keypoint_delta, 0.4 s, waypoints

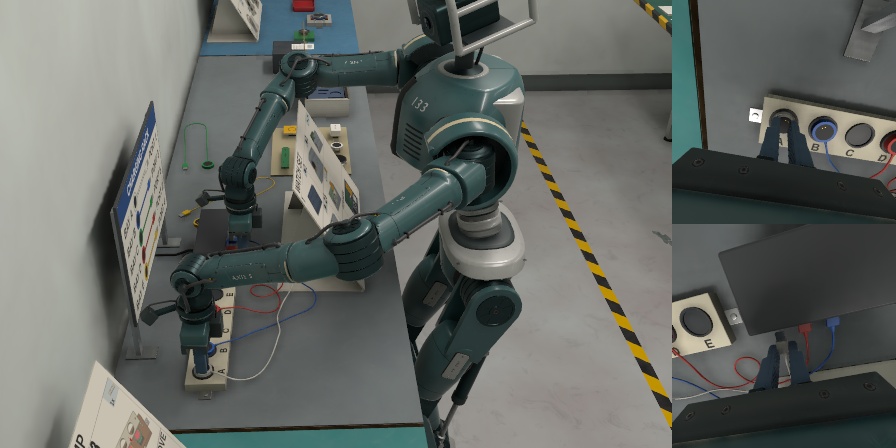R -203 1052 1452, -1 100 -1, -3 1 100, 14. L -249 1058 1109, -1 100 0, -1 0 100, 12. Base. Camera 1951, 0 56 83, 100 0 0

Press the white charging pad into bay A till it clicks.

R491501498497499514498499486 L504483500501501534501501467 B500500500
